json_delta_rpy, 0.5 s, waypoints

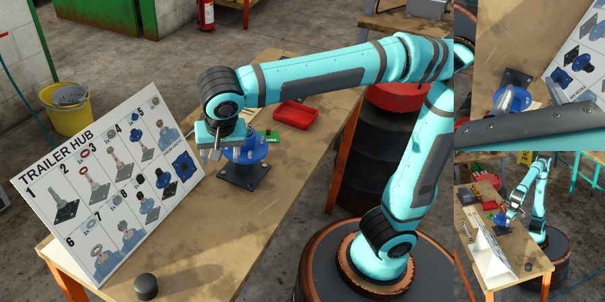R 333 455 1019, 20 -12 -97, 52 86 0, 64. Base. Camera -230 868 1644, 60 -46 -65, -61 -79 -1

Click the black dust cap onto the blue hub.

{"arm": {"position": {"x": -47.0, "y": 117.5, "z": -33.2}, "rotation": {"roll": -5.6, "pitch": -9.6, "yaw": 46.5}}, "base": {"forward": 0.1, "left": 0.1, "turn_left": 0.0}}
